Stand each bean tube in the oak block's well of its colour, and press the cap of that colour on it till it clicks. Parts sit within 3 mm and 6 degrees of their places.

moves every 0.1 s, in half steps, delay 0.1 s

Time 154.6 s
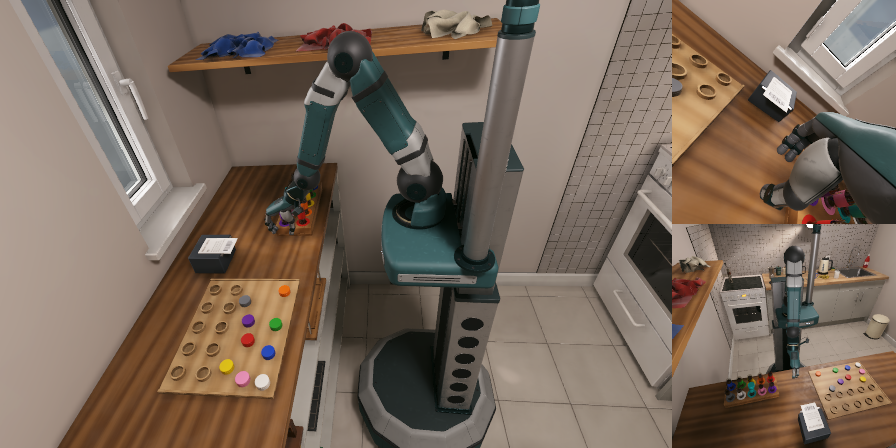C538 R437689477500600501404499529044t515517624i522576625m504576625e501556461

R500528386498472501500
R500530386497470499500
R499534389499470498500
R497538402498474501500
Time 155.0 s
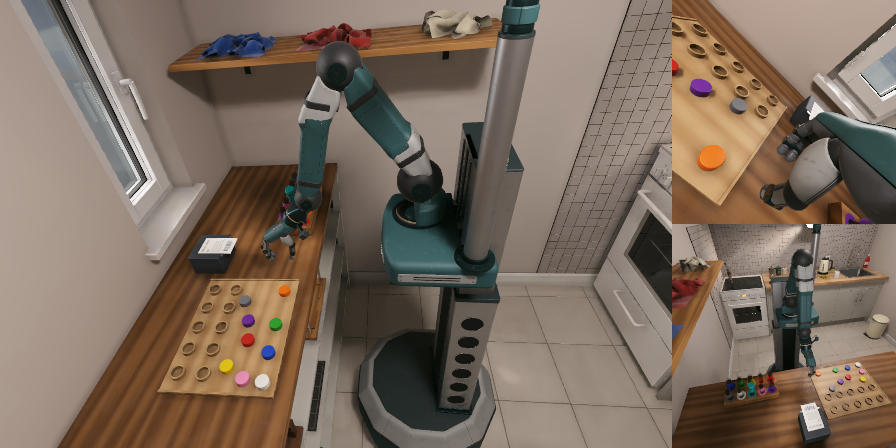C538 R437695453500600501400500508044t515517624i522576625m504576625e495558453

R500538418498480501500
R500536446498488501500
R501532470498494501500
R500518485
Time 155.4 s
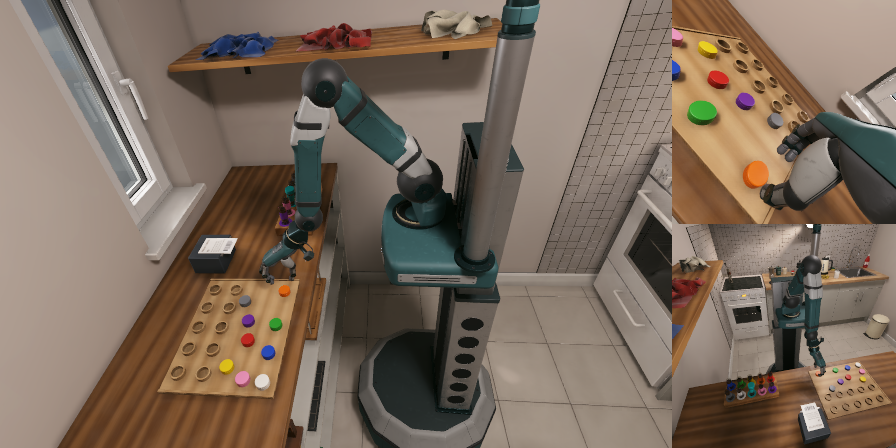C538 R437703439500600500400500495044t515517624i522576625m504576625e487564446

R500506494500498500500
hold
hold
R501510497
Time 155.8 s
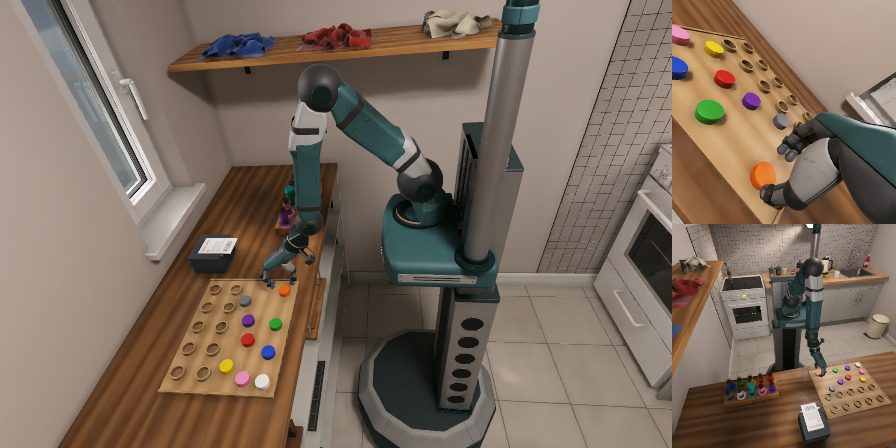C538 R437705438500600500400500493044t515517624i522576625m504576625e484566445

R502520495500498500500
R500526496
R499528498
R500524500
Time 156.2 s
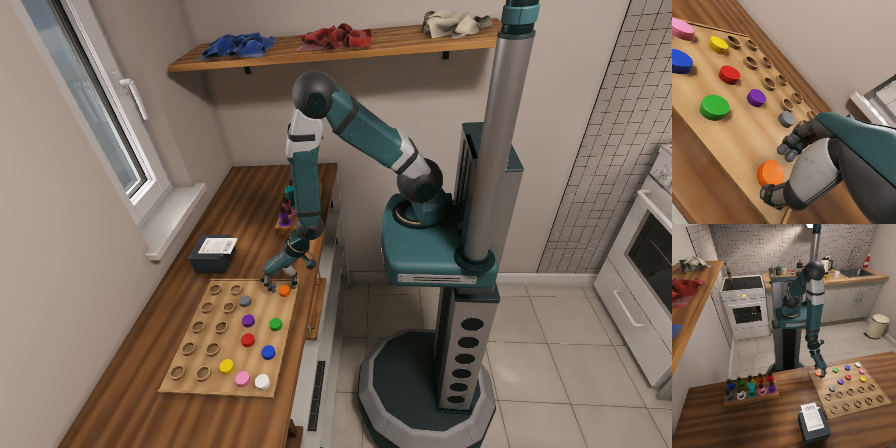C538 R437710437500600500400500493044t515517624i522576625m504576625e480570444

R500518500
hold
R500502500
hold
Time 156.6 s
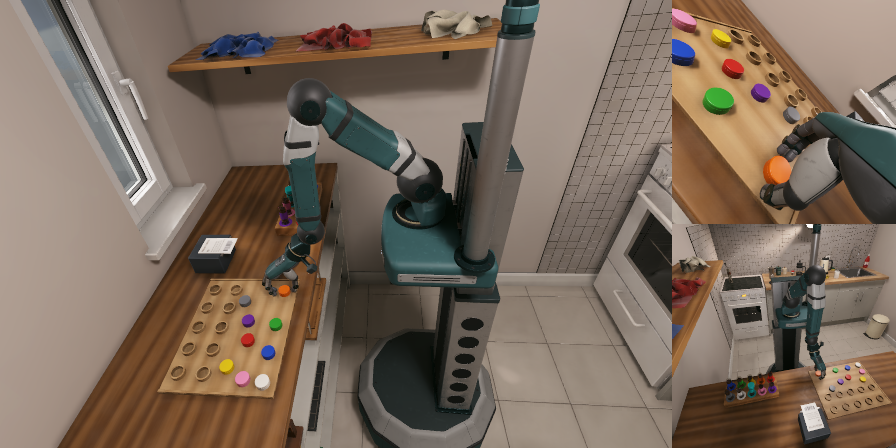C538 R437712437500600500400500493044t515517624i522576625m504576625e477572444

Rt500504500i500495500m500495500
hold
Rt500504500i500495500m500495500
Rt500504500i500495500m500495500
Ri500495500m500495500
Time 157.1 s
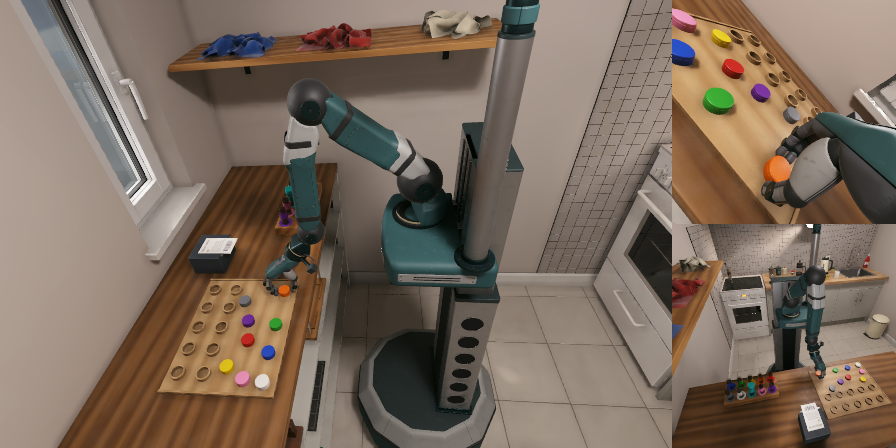C538 R437712437500600500400500493035t516521624i522571625m504571625e477572444

Rt500504500i500495500m500495500
Rt500499500i499500500m500498500
Rt500504499i499498499
Rt500508499i500496499m500499499
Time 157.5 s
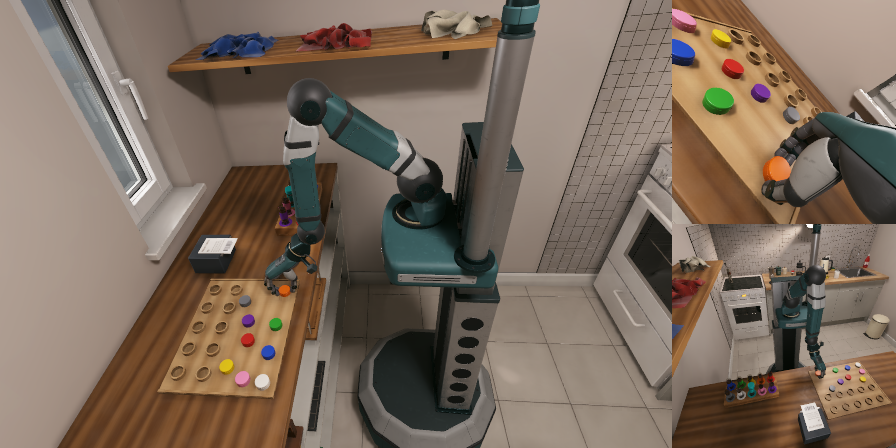C538 R437712437500600500400500493031t515521624i521568625m504567626e477572444

Rt500509499
Ri500495499m500497499
Ri499494499m500496499
hold
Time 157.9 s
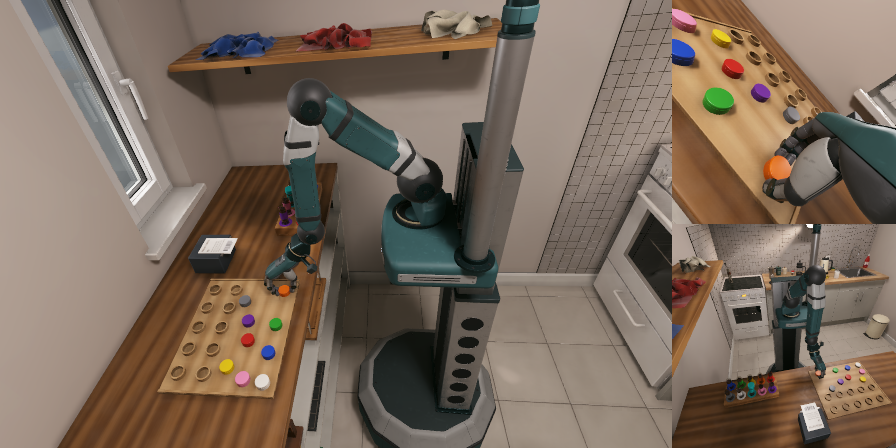C538 R437712437500600500400500493029t515523624i521567625m504567625e477572444

Rt500508498
hold
R500490500
R501474502
